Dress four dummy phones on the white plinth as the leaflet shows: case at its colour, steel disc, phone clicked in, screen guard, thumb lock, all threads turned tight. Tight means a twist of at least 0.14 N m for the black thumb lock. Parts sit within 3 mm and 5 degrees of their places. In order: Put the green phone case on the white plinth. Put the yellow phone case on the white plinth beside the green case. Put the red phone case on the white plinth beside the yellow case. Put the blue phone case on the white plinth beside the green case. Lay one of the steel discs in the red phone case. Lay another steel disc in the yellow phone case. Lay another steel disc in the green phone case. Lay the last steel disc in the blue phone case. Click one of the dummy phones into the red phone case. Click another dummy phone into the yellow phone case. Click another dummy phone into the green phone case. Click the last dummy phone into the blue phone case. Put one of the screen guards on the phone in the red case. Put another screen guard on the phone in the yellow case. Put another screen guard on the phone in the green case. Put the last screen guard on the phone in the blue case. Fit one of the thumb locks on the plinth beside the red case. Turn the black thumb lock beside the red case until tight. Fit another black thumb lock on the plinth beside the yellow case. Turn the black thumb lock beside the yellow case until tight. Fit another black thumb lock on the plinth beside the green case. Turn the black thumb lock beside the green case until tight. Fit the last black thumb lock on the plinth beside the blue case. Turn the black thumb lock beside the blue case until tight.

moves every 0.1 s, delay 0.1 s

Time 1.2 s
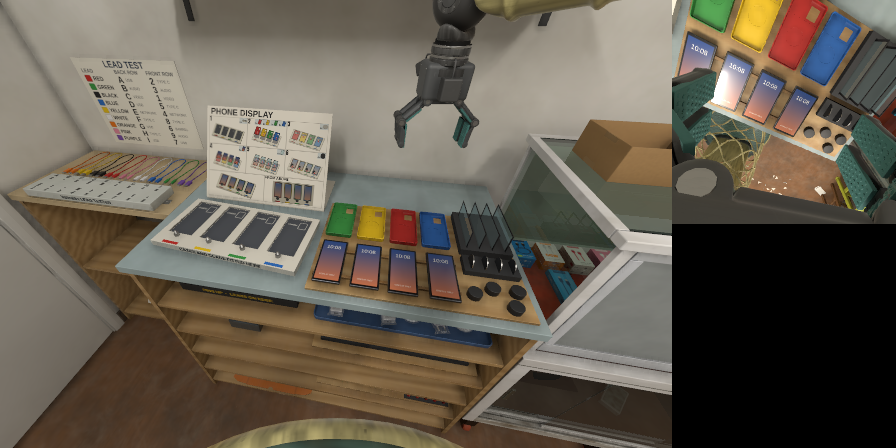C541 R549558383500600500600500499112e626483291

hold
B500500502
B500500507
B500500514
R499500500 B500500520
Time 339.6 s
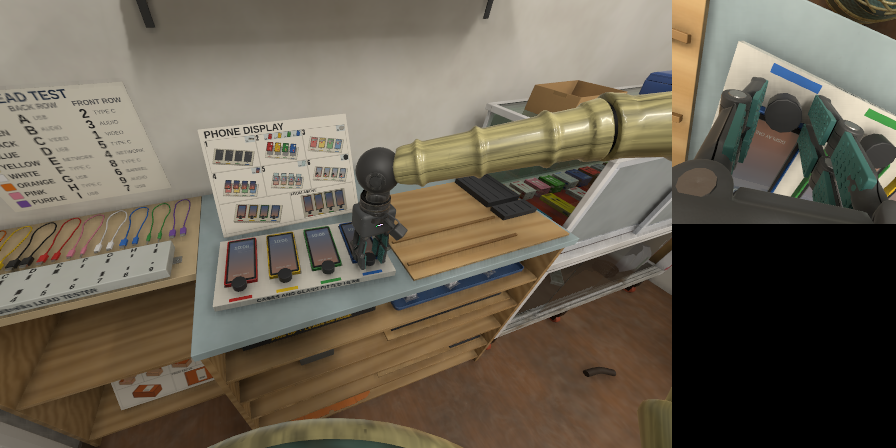C541 R521620362500600500416500446041e630526327

R500499499500452500500
R499500500500471500500
hold
hold
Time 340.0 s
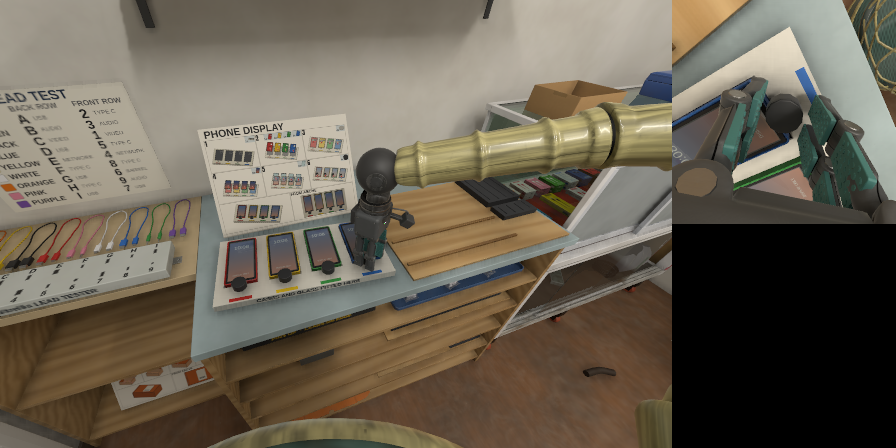C541 R521621362500600500449500414041e631529327

R500500499500500500484
hold
hold
hold
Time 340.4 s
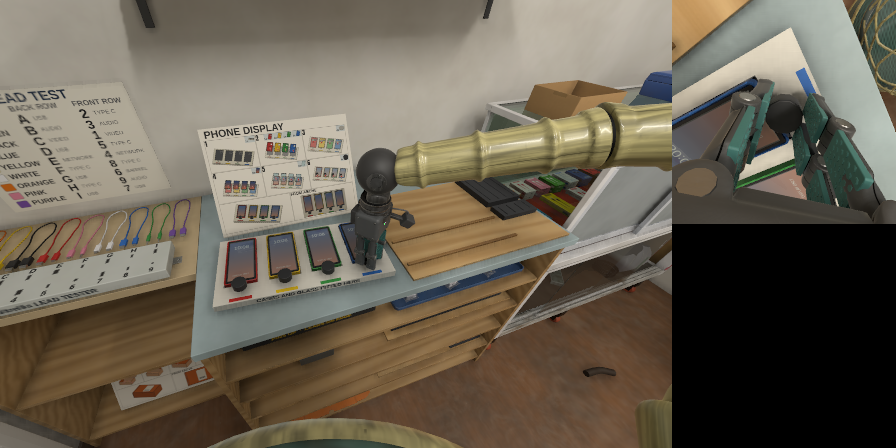C541 R521621362500600500449500414030e632529327

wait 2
R499500500500522500500e498497500
R499500500500544500500
R499500500500552500500e495489498
R499500500500552500500
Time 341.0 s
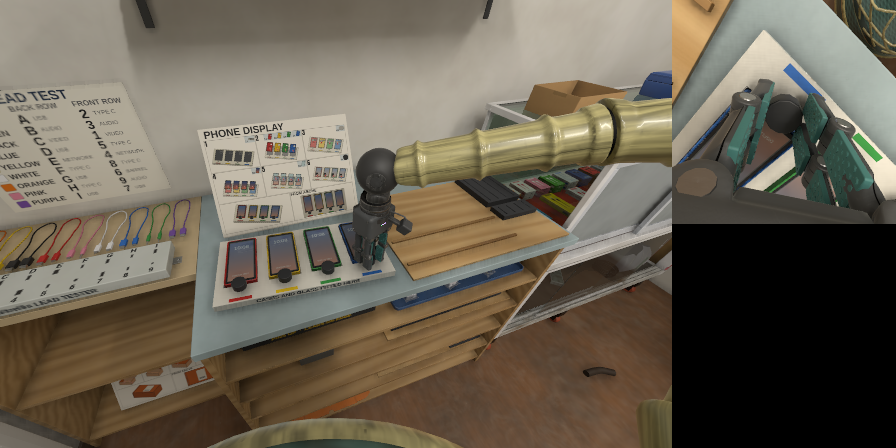C541 R521621362500600500413500451030e630526327

R499500500500552500500e494486497
R499500500500553500500
R499500500500553500500e495485496
R499500500500552500500
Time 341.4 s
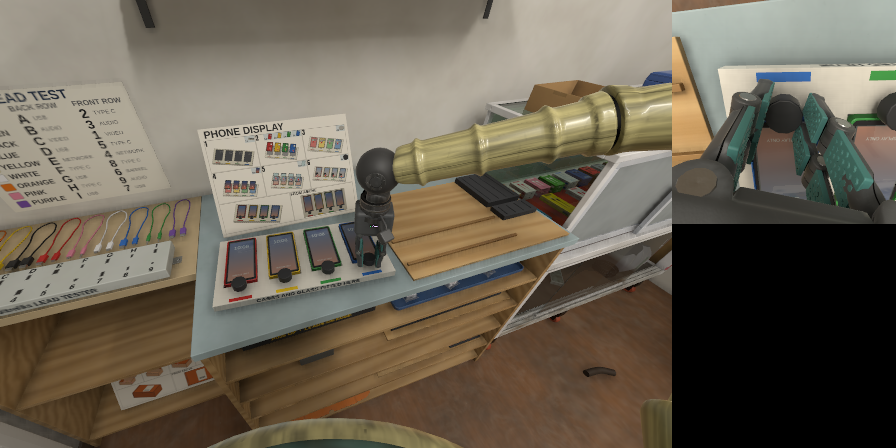C541 R521621362500600500404500526030e627520325

R499500500500552500500e491485497
R499500500500552500500
R499500500500552500500e491484496
R499500500500553500500
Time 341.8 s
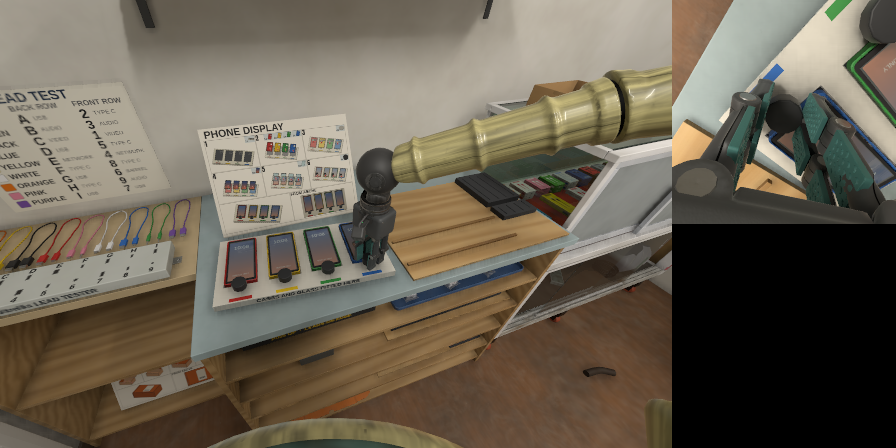C541 R521621362500600499450500587030e624513324

R499500500500553500500e488482495
R499500500500554500500
R499500500500554500500e485479494
R499500500500555499500e483478494
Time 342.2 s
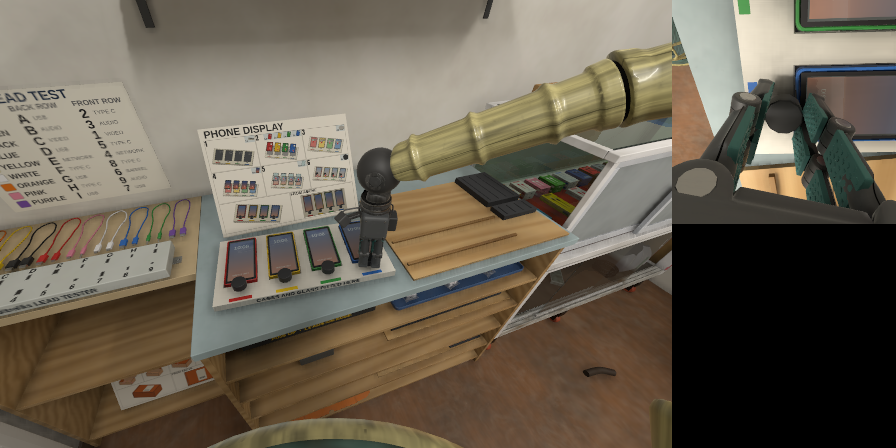C541 R521621362499600499527501596030e618504321

R499500500500555499500
R499499500500555500500e479475492
R499499500500555500500e478476492
R499499500500555500500
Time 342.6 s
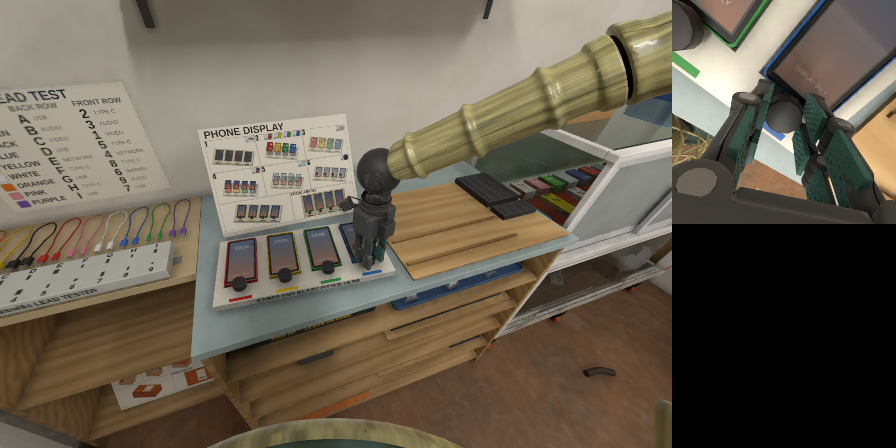C541 R521621362499600500589501545030e609494318

R499499500500555499500e471473490
R499499500500555499500
R499499500500555500500e466474488
R499499500500555500500
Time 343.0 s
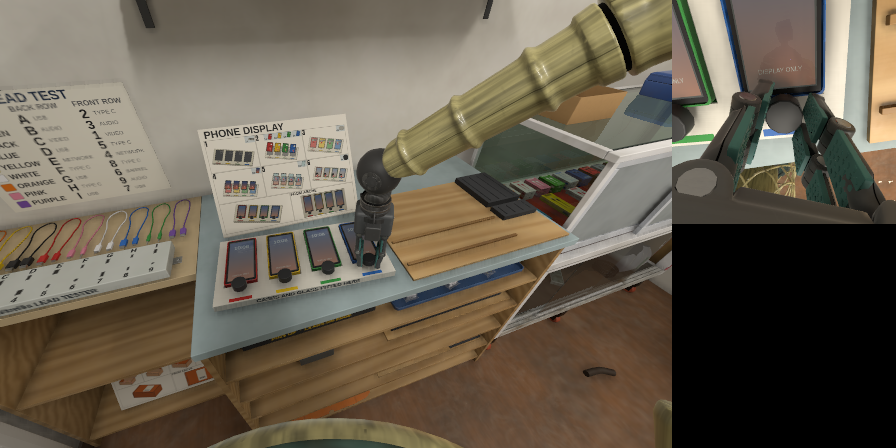C541 R521621362500600500594500465030e596482313

R499499500500555500500e460475487
R498499500500555499500
R498499500500554499500e455478486
R498499500500554499500
